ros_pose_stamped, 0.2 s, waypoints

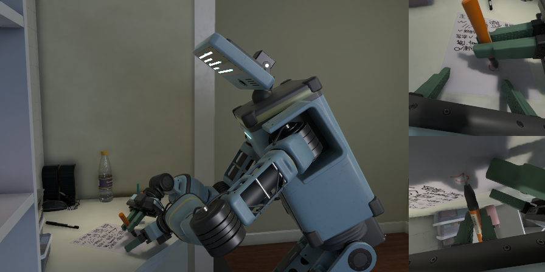R 564 65 58, 45 74 -50, -85 53 0, 14. L 525 83 16, 70 -37 -61, -47 -88 0, 96. Base. Camera 326 1211 506, -1 -99 -13, -100 1 0
right_pose: {position: {x: 0.5643, y: 0.0647, z: 0.0576}, orientation: {x: -0.420, y: 0.758, z: 0.244, w: 0.435}}
right_gripper: {position: 0.0140}
left_pose: {position: {x: 0.5246, y: 0.0829, z: 0.0160}, orientation: {x: 0.870, y: -0.217, z: 0.430, w: 0.107}}
left_gripper: {position: 0.0959}
base: {forward: 0.0000, left: 0.0000, turn_left: 0.000}

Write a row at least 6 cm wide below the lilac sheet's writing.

right_pose: {position: {x: 0.5630, y: 0.0604, z: 0.0557}, orientation: {x: -0.420, y: 0.759, z: 0.245, w: 0.434}}
right_gripper: {position: 0.0003}
left_pose: {position: {x: 0.5236, y: 0.0837, z: 0.0092}, orientation: {x: 0.874, y: -0.217, z: 0.421, w: 0.106}}
base: {forward: 0.0000, left: -0.0001, turn_left: 0.000}
